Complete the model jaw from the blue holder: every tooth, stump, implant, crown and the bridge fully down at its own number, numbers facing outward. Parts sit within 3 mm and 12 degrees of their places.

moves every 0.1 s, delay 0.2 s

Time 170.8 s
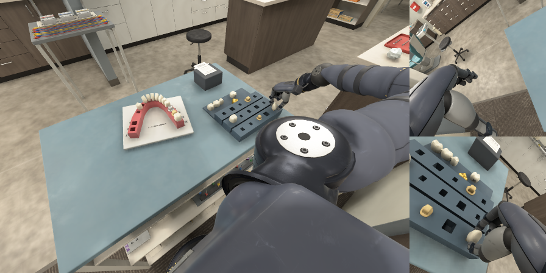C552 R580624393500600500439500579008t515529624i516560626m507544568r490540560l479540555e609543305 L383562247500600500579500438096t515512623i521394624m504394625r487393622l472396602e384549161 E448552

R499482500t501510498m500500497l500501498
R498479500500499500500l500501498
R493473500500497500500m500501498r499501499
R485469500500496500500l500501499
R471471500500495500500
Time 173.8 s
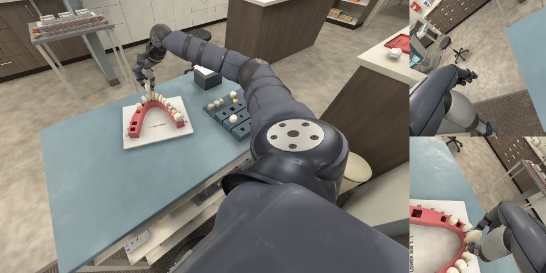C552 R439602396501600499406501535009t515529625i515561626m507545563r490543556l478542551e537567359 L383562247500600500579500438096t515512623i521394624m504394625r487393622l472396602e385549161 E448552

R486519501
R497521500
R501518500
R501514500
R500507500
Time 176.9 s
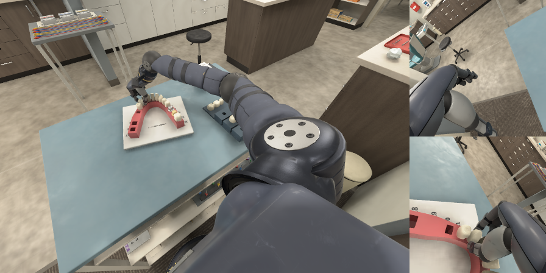C552 R428623397500600500405500531008t516529624i515560626m507545563r490543556l478542551e523576356 L383562247500600500579500438096t515512623i521394624m504394625r487393622l472396602e384549161 E448552

Re501484505
Re501484504
Re501485503
Re500483503
Re498484503
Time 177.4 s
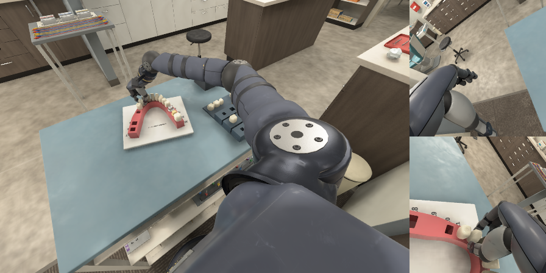C552 R429623397500600500405500531008t516529624i515560626m507545563r490543556l478542551e524568359 L383562247500600500579500438096t515512623i521394624m504394625r487393622l472396602e384549161 E448552

Re498487502
Rt501515496
hold
hold
Rt500509498i501490497
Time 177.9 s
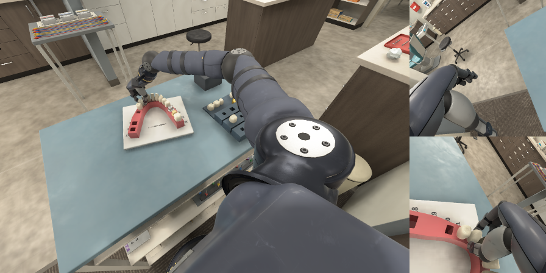C552 R428623397500600500405500531008t516529624i515560626m507545563r490543556l478542551e524561360 L383562247500600500579500438096t515512623i521394624m504394625r487393622l472396602e384549161 E448552

Rt500502500i500498500
Rt500499500i500501500
Rt500498500i500503500
Rt500497499i499504499
Rt500494500i499508500m500500502r500499501l500499501
Rt500494500i500509500m500499505r500499502l500500503
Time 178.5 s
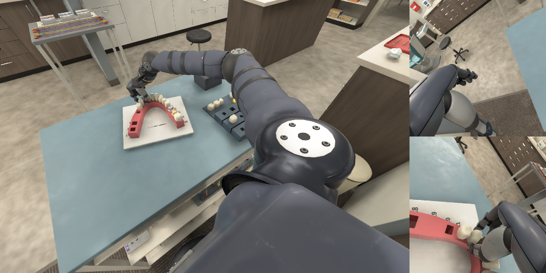C552 R429623397500600500405500531011t515527625i515562626m507545563r490543556l478542551e524561360 L383562247500600500579500438096t515512623i521394624m504394625r487393622l472396602e384549161 E448552

Rt500497500i500506500m500499504r500498506l500499504
Rm499499507r500499504l501497504
Rm499500506r500498504l501498505
Rm500500506r500498503
Rm500500502r500499503
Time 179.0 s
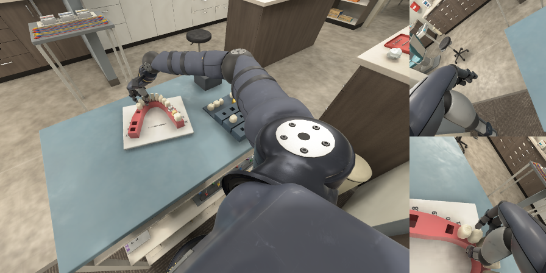C552 R429623397500600500405500531020t515522624i515571626m507543568r490541561l478540555e524561360 L383562247500600500579500438096t515512623i521394624m504394625r487393622l472396602e384549161 E448552

R500498500m500500502l500500502
R500493500r500500502
R501488500r500500502
R501486500
R503483499r500501501
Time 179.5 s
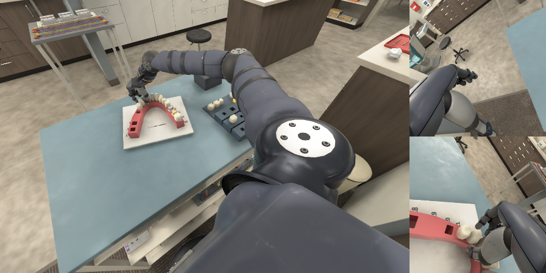C552 R429622397500600500405500531020t515522624i515572626m506543574r490539564l478539559e524561360 L383562247500600500579500438096t515512623i521394624m504394625r487393622l472396602e385549161 E448552

R509479498500502500500
R519479497500504500500
R532483496500505500500
R542489494499505500500
R548494493499506500500e548492495
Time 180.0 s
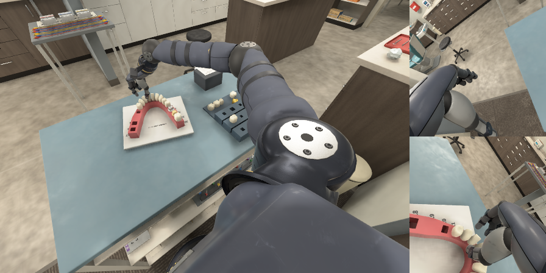C552 R433612396500600500406500534020t515522624i515572626m506543574r490540566l478539560e531556361 L383562247500600500579500438096t515512623i521394624m504394625r487393622l472396602e385549161 E448552

R551498493500506500500e550493491
R551500493500506500500e548495488
R551501492499506499500
R551501493499506499500
R550500493499506500500
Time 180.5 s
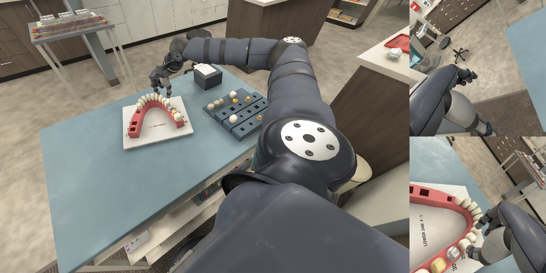C552 R459609392499600501411499545020t515522624i515572626m506543574r490540566l478539560e557553357 L383562247500600500579500438096t515512623i521394624m504394625r487393622l472396602e384549161 E448552

R550499493500507500500
R551500493500507499500
R551500493499506499500
R550500493499506500500e536495469
R550500492500506500500e534497466
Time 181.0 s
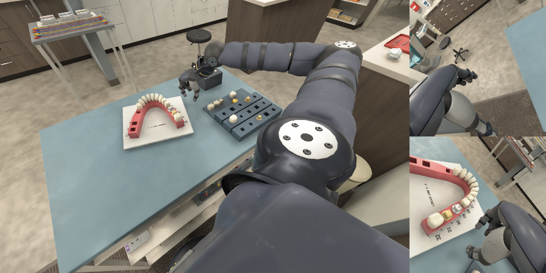C552 R488609388500600500417500556020t515522624i515572626m506543574r490540566l478539560e581550344 L383562247500600500579500438096t515512623i521394624m504394625r487393622l472396602e384549161 E448552

R551500493500506500500e531496464
R551499493499506500500e528495463
R551500492499506499500e525495462
R550500493500507499500e522496462
R550500493500507500500e519497461
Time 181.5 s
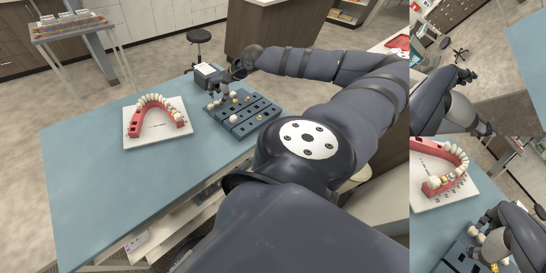C552 R516609384500600500424500565020t515522624i515572626m506543574r490540566l478539560e600547325 L383562247500600500579500438096t515512623i521394624m504394625r487393622l472396602e384549161 E448552

R550500493500506500500e517497460
R550501493499506500500e514499462
R547503494499506500500e510500467
R540508495500505499500
R531513496500504499500
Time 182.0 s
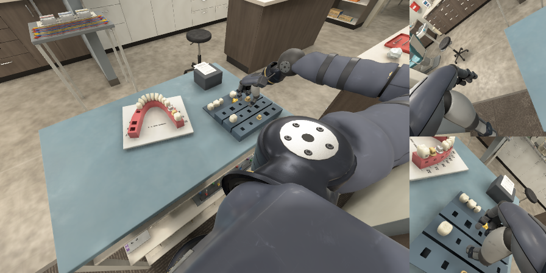C552 R544609381500600500433500575020t515522624i515572626m506543574r490540566l478539560e610546303 L383562247500600500579500438096t515512623i521394624m504394625r487393622l472396602e384549161 E448552

R521515497500504500500
R511514498
R504510500
R501505500
hold
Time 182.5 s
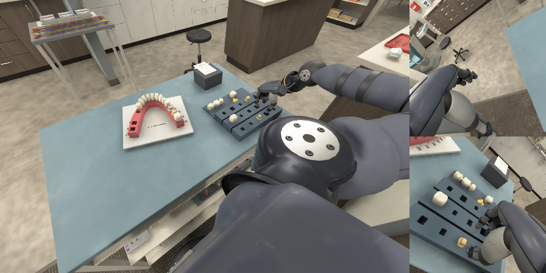C552 R559615378500600500439500579020t515522624i515572626m506543574r490540566l478539560e613546293 L383562247500600500579500438096t515512623i521394624m504394625r487393622l472396602e384549161 E448552

hold
R499505499t500502500i500497500e500496502 Le501496498
R499510499t500505500i500494500
R499514499
R500515499t500504500i500494500
